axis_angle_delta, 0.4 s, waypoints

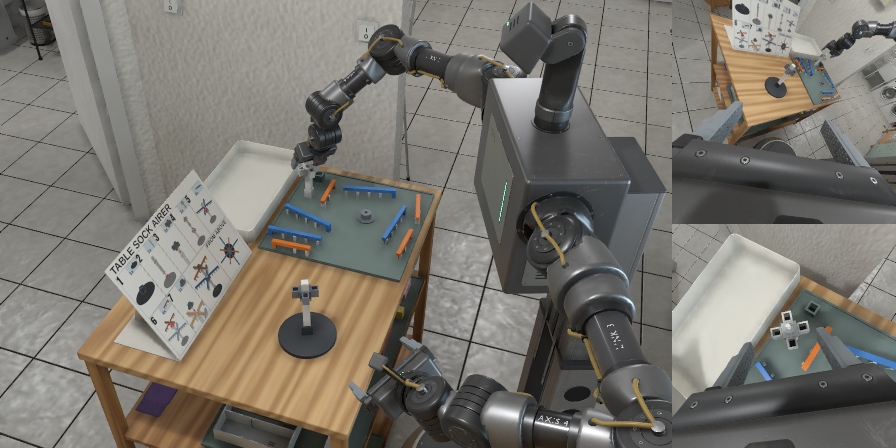R 525 -623 164, 25 -54 -81, -91 -42 0, 86. L 370 322 390, 34 -79 -52, -77 -55 33, 110. Base. Camera 449 1087 1368, 0 -76 -65, -100 1 -1

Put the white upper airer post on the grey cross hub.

right position: -0.3 -1.4 -0.4; rotation: -0.22 -0.83 0.51 0.2
left position: 0.0 0.0 0.0
base: 0.0 0.0 0.0
